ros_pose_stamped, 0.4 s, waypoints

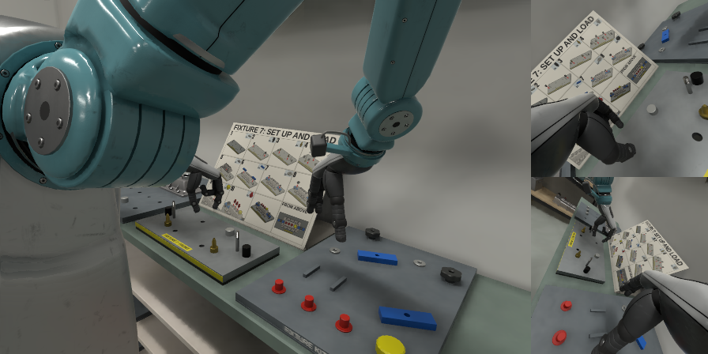R 400 -301 155, 0 0 -100, 73 68 0, 96, tips 15 -12 123, 21 106 124, 4 106 125. L 482 39 81, 0 -1 -100, -90 43 -1, 20, tips 16 -22 124, 16 -71 126, 6 -44 72. Base. Camera -76 -456 355, 84 49 -25, 51 -86 4
right_pose: {position: {x: 0.4003, y: -0.3014, z: 0.1551}, orientation: {x: -0.401, y: -0.916, z: -0.002, w: 0.002}}
right_gripper: {position: 0.0960}
right_thumb: {thumb_x: 0.0150, thumb_y: -0.0119, thumb_z: 0.1231}
right_index: {index_x: 0.0212, index_y: 0.1056, index_z: 0.1242}
right_middle: {middle_x: 0.0040, middle_y: 0.1062, middle_z: 0.1253}
left_pose: {position: {x: 0.4820, y: 0.0392, z: 0.0814}, orientation: {x: -0.534, y: 0.845, z: -0.003, w: 0.000}}
left_gripper: {position: 0.0205}
left_thumb: {thumb_x: 0.0157, thumb_y: -0.0222, thumb_z: 0.1243}
left_index: {index_x: 0.0156, index_y: -0.0714, index_z: 0.1258}
left_middle: {middle_x: 0.0063, middle_y: -0.0441, middle_z: 0.0723}
base: {forward: 0.0000, left: 0.0000, turn_left: 0.000}

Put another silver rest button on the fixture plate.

right_pose: {position: {x: 0.4002, y: -0.3014, z: 0.1553}, orientation: {x: -0.401, y: -0.916, z: -0.001, w: 0.002}}
left_pose: {position: {x: 0.4826, y: 0.1925, z: 0.0900}, orientation: {x: -0.531, y: 0.848, z: -0.001, w: -0.001}}
left_gripper: {position: 0.0212}
left_thumb: {thumb_x: 0.0155, thumb_y: -0.0222, thumb_z: 0.1243}
left_index: {index_x: 0.0155, index_y: -0.0719, index_z: 0.1257}
left_middle: {middle_x: 0.0061, middle_y: -0.0440, middle_z: 0.0736}
base: {forward: 0.0000, left: 0.0001, turn_left: 0.000}
